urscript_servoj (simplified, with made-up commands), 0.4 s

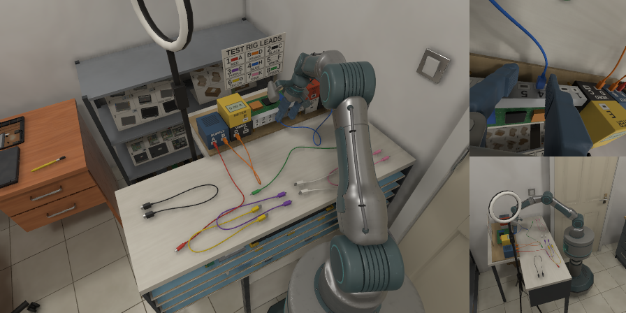R joints 24 46 73 23 61 -34, 684 -204 80, 17 29 -94, 0 95 30, 50. Torso joints 135. Base. Camera -101 351 873, 63 -27 -73, -45 -89 -6
servoj([0.4264, 0.8066, 1.2689, 0.3980, 1.0622, -0.5982])
rq_move(114)
set_torso([0.135])
set_base([0.000, 0.000, 0.0000])

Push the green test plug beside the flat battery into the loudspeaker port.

servoj([0.4655, 0.6840, 1.4210, 0.4017, 1.0496, -0.6468])
